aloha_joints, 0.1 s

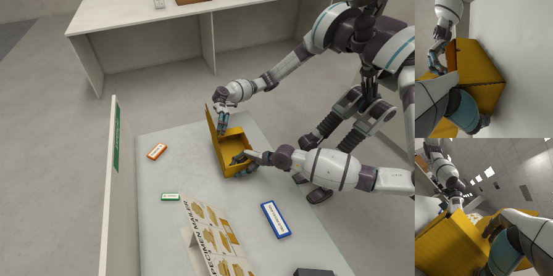R joints 50 29 -20 96 103 -46 -79, 773 -71 91, 48 61 -63, 9 68 73, 70, tips 20 12 153, 30 103 154, 6 102 155. L joints 82 54 -75 107 51 -24 -48, 784 149 26, 79 1 -62, 2 100 4, 6, tips 21 -44 152, 29 -70 154, 6 -72 154. Torso joints 430. Base. Camera 1061 720 904, -19 -68 -71, -94 34 -8
[1.432, 0.948, -1.305, 1.863, 0.882, -0.426, -0.841, 0.05, 0.021, -0.044, 0.152, 0.029, -0.070, 0.154, 0.006, -0.072, 0.154, 0.881, 0.509, -0.356, 1.678, 1.803, -0.811, -1.373, 0.59, 0.020, 0.012, 0.153, 0.030, 0.103, 0.154, 0.006, 0.102, 0.155, 0.430, 0.000, 0.000, 0.000]

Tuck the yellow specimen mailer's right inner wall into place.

[1.411, 0.944, -1.293, 1.859, 0.843, -0.413, -0.829, 0.00, 0.024, -0.052, 0.151, 0.029, -0.068, 0.153, 0.006, -0.070, 0.153, 0.907, 0.568, -0.445, 1.760, 1.590, -0.716, -1.245, 0.44, 0.021, 0.018, 0.153, 0.030, 0.101, 0.154, 0.006, 0.101, 0.154, 0.429, 0.000, 0.000, 0.000]
